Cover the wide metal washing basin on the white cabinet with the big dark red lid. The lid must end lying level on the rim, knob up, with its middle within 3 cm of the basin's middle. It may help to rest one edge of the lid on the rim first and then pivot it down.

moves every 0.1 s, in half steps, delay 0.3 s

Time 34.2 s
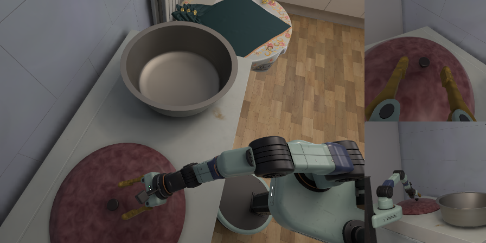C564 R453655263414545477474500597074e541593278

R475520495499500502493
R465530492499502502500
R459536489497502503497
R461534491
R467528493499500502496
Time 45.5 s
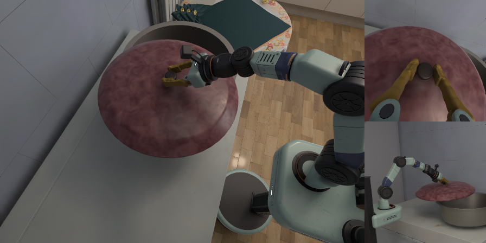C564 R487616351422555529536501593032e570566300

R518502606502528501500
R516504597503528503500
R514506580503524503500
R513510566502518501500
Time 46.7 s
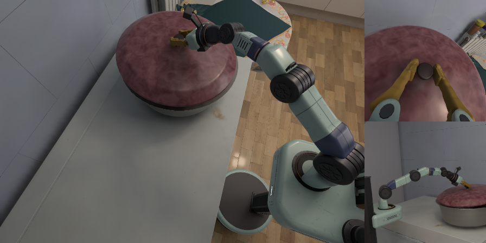C564 R493621395437554555566501575032e562590321

R503496497
hold
R503494497
hold
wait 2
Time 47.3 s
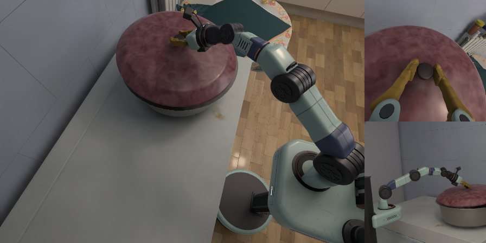C564 R493621394437554555566501575032e562590321

R503500500
R503506500
R501508498500502500500
R503508497
R503508497
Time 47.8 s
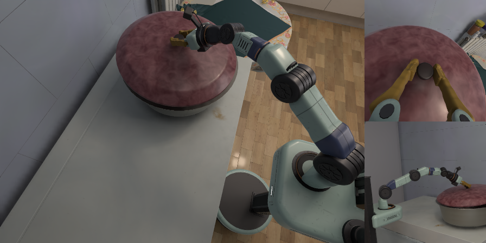C564 R494621394437554555566501575032e562590321

R503508497
R501508498
R501506498
R501508498
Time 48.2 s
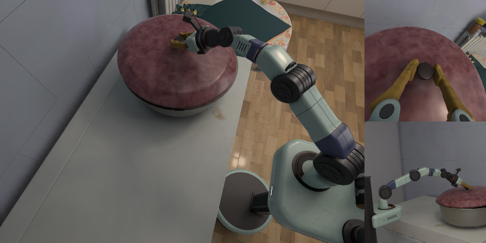C564 R494623394437554556567501575032e562590321

R503508497
R501508498503500500500
R501508498
R503510500
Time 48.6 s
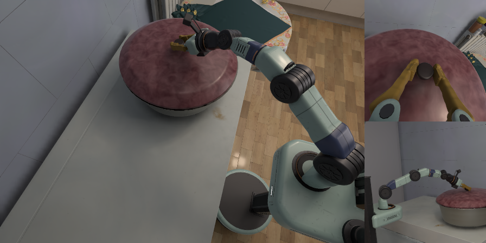C564 R493626394437554556567500575032e562590321

R501496498
hold
hold
hold
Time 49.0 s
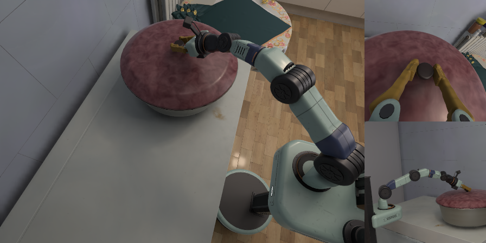C564 R493627394437553557567499575032e562590321

hold
hold
R503498500500500500524
hold
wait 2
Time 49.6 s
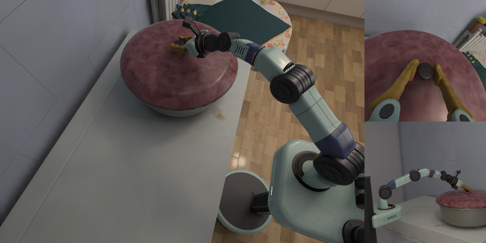C564 R493627394437554556567499575031e562590321

hold
hold
R505494494499500502522
R516480484
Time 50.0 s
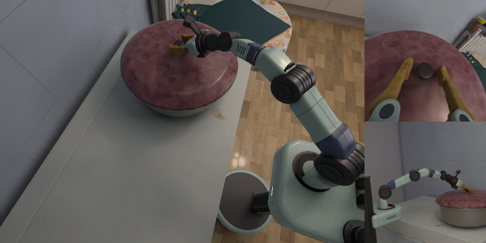C564 R494626394437554556567499575056e562590321

R530462473500502500515
R542444462
R546432458500502500508
R545426459
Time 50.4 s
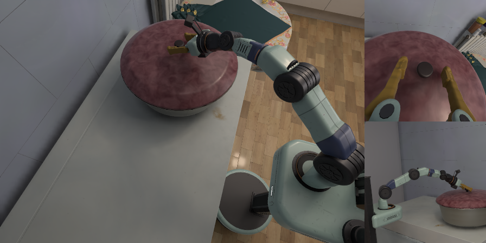C564 R495625393437554556567500575078e563586320

R538432467497502500507
R528446476
R517468486
R507486495
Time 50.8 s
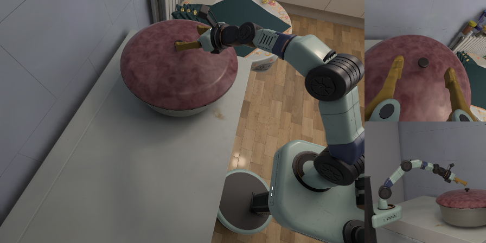C564 R504611385438553558568500573093e571571310

hold
hold
hold
hold
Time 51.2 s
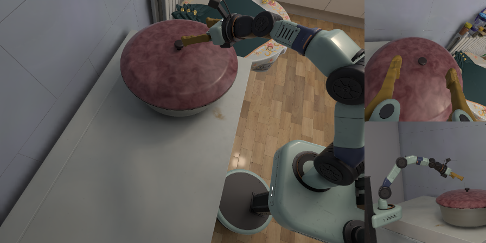C564 R508603381438553558568501573100e574567306

hold
hold
R500502500
hold
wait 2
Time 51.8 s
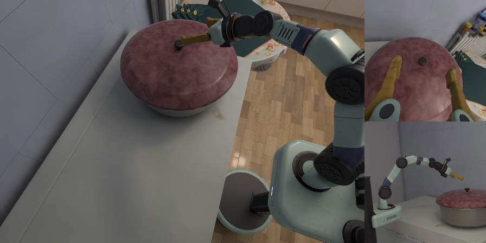C564 R508603381438554557568501573100e574567306

hold
hold
hold
hold
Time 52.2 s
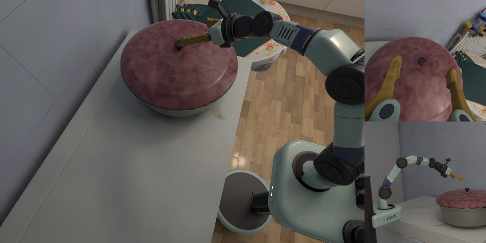C564 R508603381438554557568501573100e574567306

hold
hold
hold
hold
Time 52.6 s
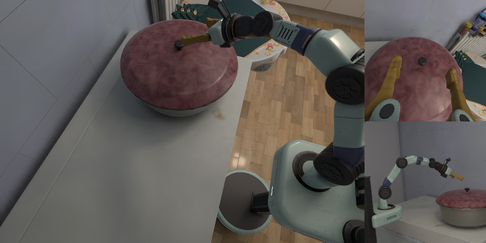C564 R508603381438554557568501573100e574567306

done
